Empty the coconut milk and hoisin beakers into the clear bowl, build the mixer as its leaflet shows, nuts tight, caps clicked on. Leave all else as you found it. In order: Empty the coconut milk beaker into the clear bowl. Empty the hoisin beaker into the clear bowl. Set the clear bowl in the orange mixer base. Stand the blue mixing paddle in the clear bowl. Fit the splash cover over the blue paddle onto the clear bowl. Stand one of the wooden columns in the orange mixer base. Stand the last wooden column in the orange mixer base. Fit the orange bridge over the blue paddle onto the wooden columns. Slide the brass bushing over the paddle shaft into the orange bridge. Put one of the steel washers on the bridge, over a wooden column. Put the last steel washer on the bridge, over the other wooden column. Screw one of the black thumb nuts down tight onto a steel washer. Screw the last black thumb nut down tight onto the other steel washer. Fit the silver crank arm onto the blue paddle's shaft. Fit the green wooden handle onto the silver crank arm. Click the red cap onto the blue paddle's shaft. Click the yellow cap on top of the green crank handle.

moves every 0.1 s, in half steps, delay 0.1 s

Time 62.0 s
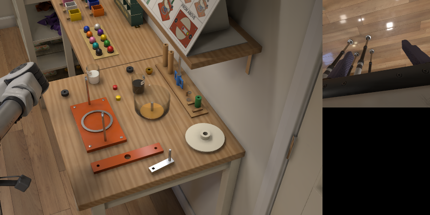C542 R408710379500600500539500408110e411673466

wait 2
R500502500e501496502
Re504492503
Re504490503
Re504486503
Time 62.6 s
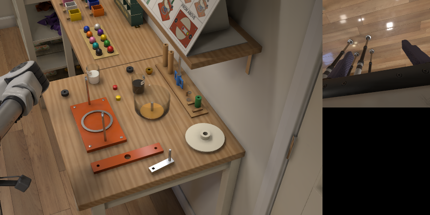C542 R408710379500600500539500408110e412672466

Re504482505
Re506480504
R500502500e506480504
Re506480504
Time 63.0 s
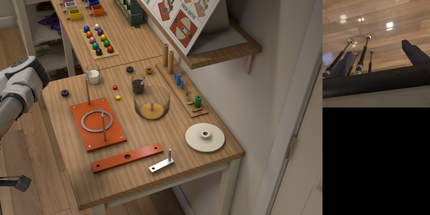C542 R408710379500600500539500408110e413669467

Re506478504
Re506476504
Re506474504
R503500501e505478502
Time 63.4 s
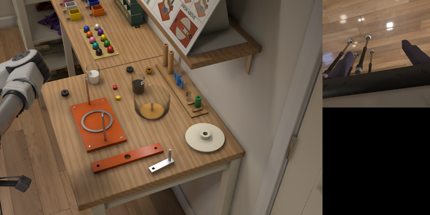C542 R408711379500600500539500408110e414664468

Re505482502
Re503484501
Re503486501
hold
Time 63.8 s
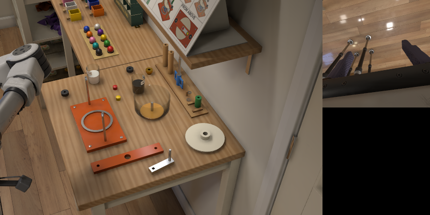C542 R408711379500600500539500408110e415660468

R500498500
hold
hold
hold
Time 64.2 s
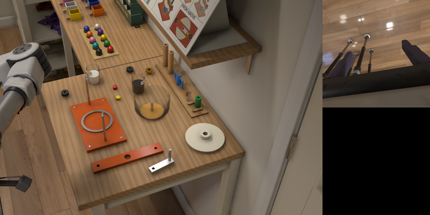C542 R408710379500600500539500408110e415659469

hold
B506501500
B517504500
B532507500
B545510500
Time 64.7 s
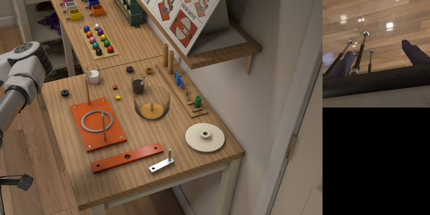C542 R410710380500600500539500408110e418659470

B554513500
B559514500
B560514499
B558513499
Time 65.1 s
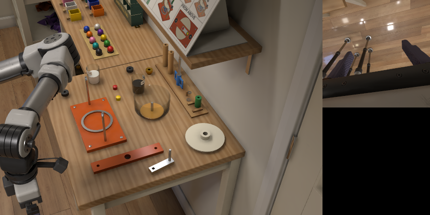C542 R428710393500600500539500408110e435659483

B551512500
B540509500
B527506500
B513503500
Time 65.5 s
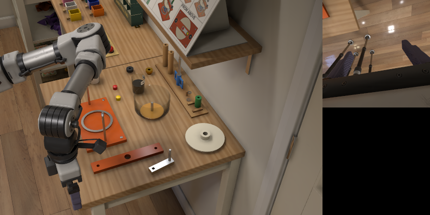C542 R447711407500600500539500408110e453659496

hold
hold
hold
hold
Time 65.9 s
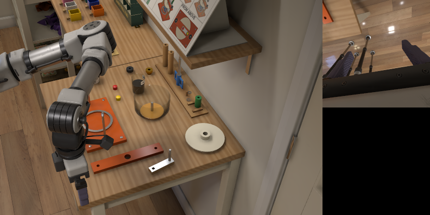C542 R449710408500600500539500408110e456659498

hold
hold
hold
R502500513501496497462
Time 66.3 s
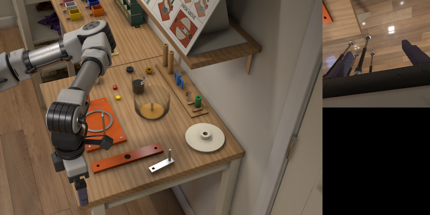C542 R449710408500600500539500408110e456659498

R506500530502488495500
R511498559505478491500
R516498583507470488500
R519500602511462486500
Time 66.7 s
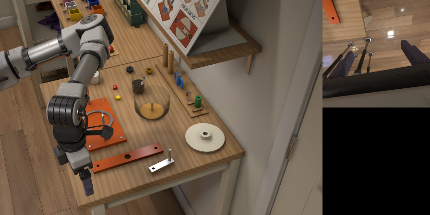C542 R451710417505600502549500413099e454657504

R520502613513460485500
R520502617514460484500
R520504617515462486500
R519506616516462488500
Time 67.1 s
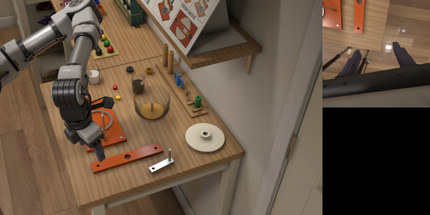C542 R455711441514598514572499430072e444652521

R519510616515464490500
R519512616514466493500
R519512616514468493500
R519514616516468492500
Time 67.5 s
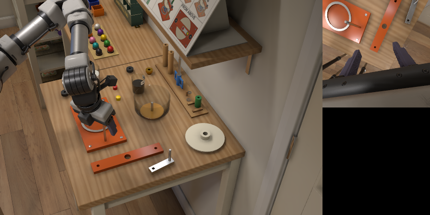C542 R460713465515595527587500451072e432649535

R519516616515470495500
R516518615515470495500
R512520615515470495500e448506539
R507520615516470497500
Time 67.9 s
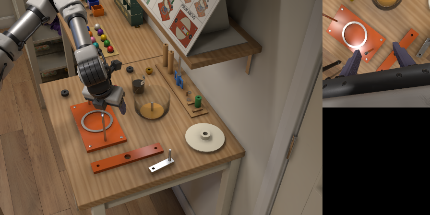C542 R463716489512591541596500472072e420648545

R503520615514470497500
R494520614517468498500
R487522615517468498500
R479522613518466500500
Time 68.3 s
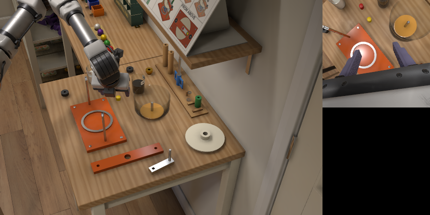C542 R463721514503585552600500494072e409649552

R474520611518464500500
R467520610519464502500
R459522607520464504500e468508516
R453522603518464505500
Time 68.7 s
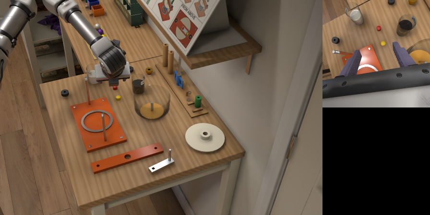C542 R458725537487578561598500520072e401649555

R449522601519464506500
R445520596517464507500
R444520585515466508500
R455530567512472505500
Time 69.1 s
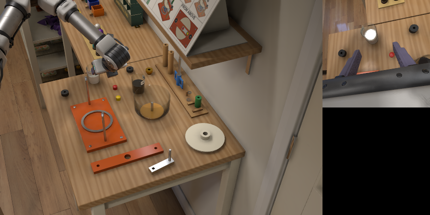C542 R447730558467569564589501545072e395651558

R470540544509482505500
R485538523
R495528507503498501500
R500514500
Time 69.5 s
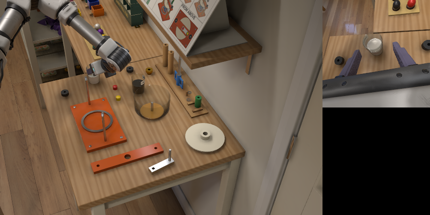C542 R441738566458564564583500555072e394655560

hold
hold
hold
R492506502
R483512506
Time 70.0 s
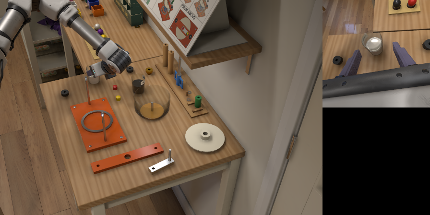C542 R442739566458564564583500555072e394656560

R477520516
R476524523
R477528527
R480528528e480518510
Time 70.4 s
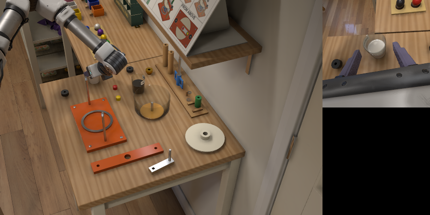C542 R437742569458564564583500555072e391657562

R484522521
R489516514
R495508507
hold
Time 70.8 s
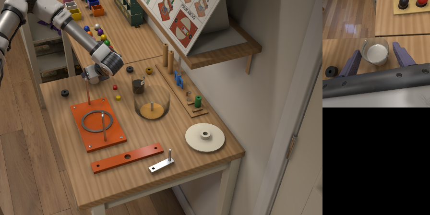C542 R434747574458564564583500555072e388660563

hold
R500500500500500500460
R501500502500500500460
R501500502500500500460
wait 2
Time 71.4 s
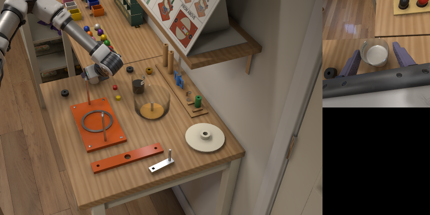C542 R434748574458564564583500555072e388660563

R500500500500500500460
R500500500500500500490
R500500500500500500490
R500500500500500500490
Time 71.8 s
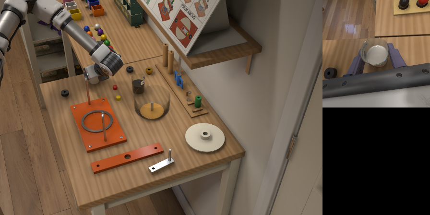C542 R434748574458564564583500555050e388660563

hold
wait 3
R500492500
R505482496
R515472486499504498500
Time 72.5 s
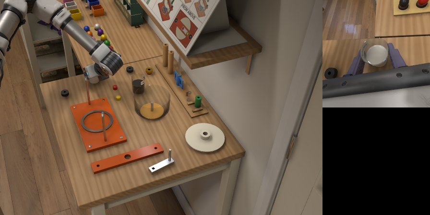C542 R434747574458564564583500555050e388659563

R532468473498508496500
R550464460498512496500
R564460449497514495500
R576458441498516492500
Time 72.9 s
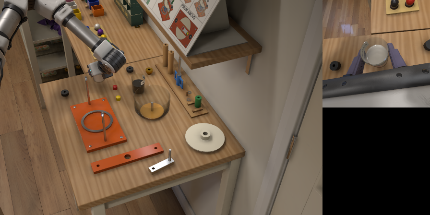C542 R442740568464566566587499550050e390656562

R580456436498518492500
R584454435496520491500
R583456433494524492500e542490482
R583460433495528489500
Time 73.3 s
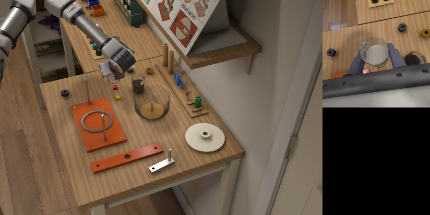C542 R458730554477570568593494537050e400652557

R585462432494530487500
R586468429492532488500
R587478427490532489500
R586492425490530489500
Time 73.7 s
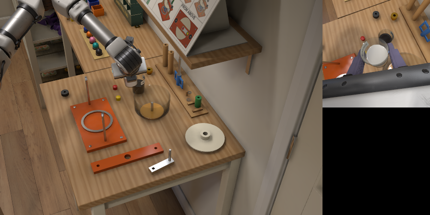C542 R476723539498574567598488517050e409650553

R585502423491526491500
R576508427494522492500
R569508435495520494500
R554508447495516494500
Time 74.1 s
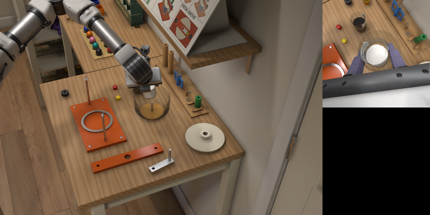C542 R493723523514578562598483500050e420652547

R542506459496514495500
R529504473496510497500
R516502483
R507500492
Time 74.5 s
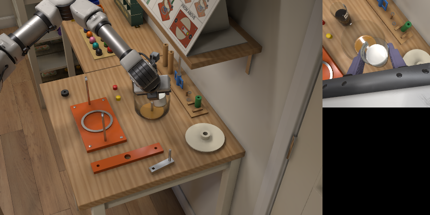C542 R501725515521579558598480492050e426654543

hold
R500500500
Re498508505
hold
